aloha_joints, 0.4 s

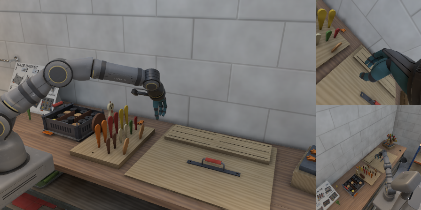R joints 46 48 -8 57 42 57 -68, 504 -385 204, 0 1 -100, 100 1 0, 28, tips 13 19 104, 18 60 105, 4 60 105. Torso joints 582. Base. Camera -410 -800 657, 84 39 -38, 42 -91 1
[0.795, 0.834, -0.146, 0.991, 0.726, 0.999, -1.179, 0.35, 0.013, 0.019, 0.104, 0.018, 0.060, 0.105, 0.004, 0.060, 0.105, 0.582, 0.000, 0.000, 0.000]

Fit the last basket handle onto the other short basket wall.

[0.795, 0.834, -0.146, 0.990, 0.726, 0.999, -1.179, 0.35, 0.013, 0.019, 0.104, 0.018, 0.060, 0.105, 0.004, 0.060, 0.105, 0.582, 0.000, -0.109, 0.004]
